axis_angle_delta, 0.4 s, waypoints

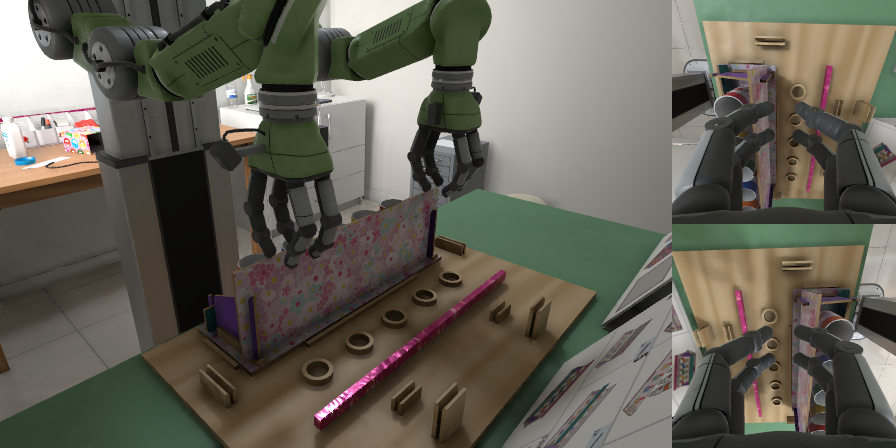R 534 -167 1023, -1 -2 -100, -100 1 1, 22, tips 19 -19 146, 18 19 147, -18 19 147, -18 -19 147. L 537 157 1022, -1 2 -100, 100 -1 -1, 22, tips 18 19 147, 18 -19 147, -18 -19 147, -18 19 146. Base. Camera 901 -468 1257, -64 66 -40, 72 70 -1

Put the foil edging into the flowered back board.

right position: 10.1 0.9 -11.1; rotation: 0.93 -0.35 -0.04 1.3; gripper: 2.3; thumb: 0.0 0.0 0.0; index: 0.0 0.0 0.0; middle: 0.0 0.0 0.0; ring: 0.0 0.0 0.0
left position: 9.9 -1.0 -11.0; rotation: -0.97 -0.25 0.03 1.2; gripper: 2.2; thumb: 0.0 0.0 0.0; index: 0.0 0.0 0.0; middle: 0.0 0.0 0.0; ring: 0.0 0.0 0.0
base: 0.0 0.0 0.0
